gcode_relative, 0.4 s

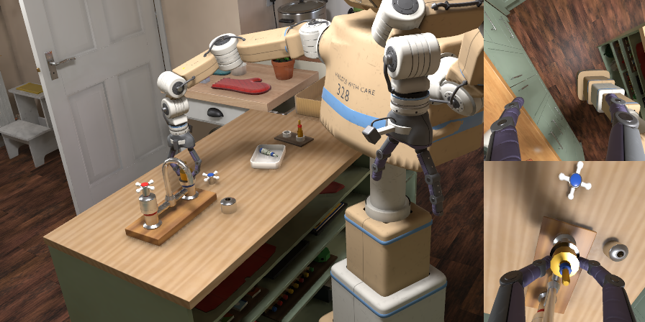R 404 -518 120, 0 0 -100, -66 75 0, 34, tips 0 -25 145, 0 26 146. L 366 455 483, 2 0 -100, 0 -100 0, 126, tips 0 75 146, 0 -74 147. Base. Camera 991 1118 1015, -39 -80 -45, -87 48 -10

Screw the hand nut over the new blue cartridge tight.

T1 G91 G1 X0.0 Y-0.4 Z-0.2 A-0.1 B0.0 C-48.8 S19.4
